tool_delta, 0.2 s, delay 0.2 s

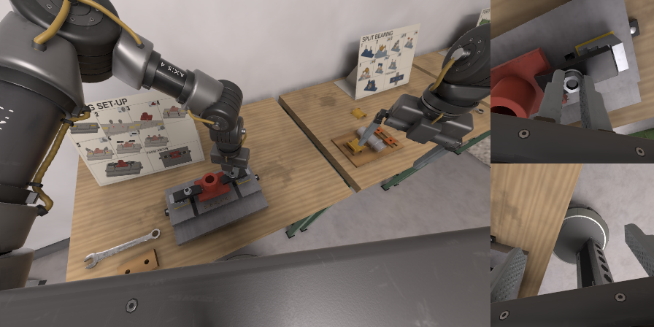R 337 327 255, 0 100 0, 84 0 -55, 110. L -45 528 318, 0 100 0, 98 0 -21, 18. Base. Camera 640, 0 83 56, 100 0 0

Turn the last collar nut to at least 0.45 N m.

R500500500 L500500514500500573482 B500500500
